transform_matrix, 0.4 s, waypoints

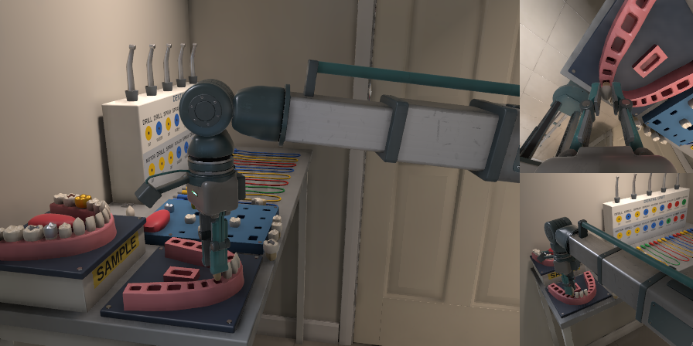R 720 125 929, 0 0 -100, 68 -73 0, 16. Base. Camera 538 674 1241, 19 -94 -30, -98 -20 -1
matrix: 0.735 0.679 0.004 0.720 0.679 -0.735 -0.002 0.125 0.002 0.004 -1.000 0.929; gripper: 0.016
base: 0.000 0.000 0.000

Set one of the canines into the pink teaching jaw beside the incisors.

matrix: 0.734 0.679 0.003 0.720 0.679 -0.734 -0.002 0.125 0.001 0.004 -1.000 0.903; gripper: 0.008
base: -0.001 0.000 0.000
